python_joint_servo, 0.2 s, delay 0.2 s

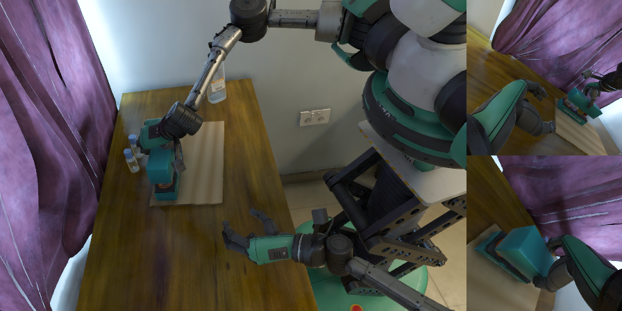R joints 102 34 -110 86 49 -86 65, 601 -250 891, -15 -50 -85, 96 -28 -1, 52, tips 15 13 124, 24 80 125, 6 80 125, -10 42 56, -22 42 51. L joints 40 60 -74 122 135 27 1, 457 34 880, 27 -93 -25, -96 -28 1, 54, tips 15 -12 125, 24 -82 126, 6 -81 125, -10 -40 66, -22 -39 59. Torso joints 238. Base. Camera 548 428 1508, -15 -68 -72, -96 27 -6
right.servo_j([1.772, 0.588, -1.923, 1.498, 0.860, -1.508, 1.132])
right.gripper.move(0.052)
right.move_thumb(0.015, 0.013, 0.124)
right.move_index(0.024, 0.080, 0.125)
right.move_middle(0.006, 0.080, 0.125)
right.move_ring(-0.010, 0.042, 0.056)
right.move_little(-0.022, 0.042, 0.051)
left.servo_j([0.690, 1.051, -1.291, 2.134, 2.348, 0.470, 0.012])
left.gripper.move(0.054)
left.move_thumb(0.015, -0.012, 0.125)
left.move_index(0.024, -0.082, 0.126)
left.move_middle(0.006, -0.081, 0.125)
left.move_ring(-0.010, -0.040, 0.066)
left.move_little(-0.022, -0.039, 0.059)
torso.move(0.238)
base.move(0.000, 0.000, 0.000)

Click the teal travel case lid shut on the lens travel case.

right.servo_j([1.724, 0.574, -1.933, 1.470, 0.827, -1.478, 1.159])
right.gripper.move(0.037)
right.move_thumb(0.017, 0.046, 0.117)
right.move_index(0.022, 0.063, 0.123)
right.move_middle(0.006, 0.064, 0.121)
right.move_ring(-0.010, 0.043, 0.056)
left.gripper.move(0.055)
left.move_index(0.024, -0.083, 0.125)
left.move_middle(0.006, -0.082, 0.126)
left.move_little(-0.021, -0.039, 0.059)
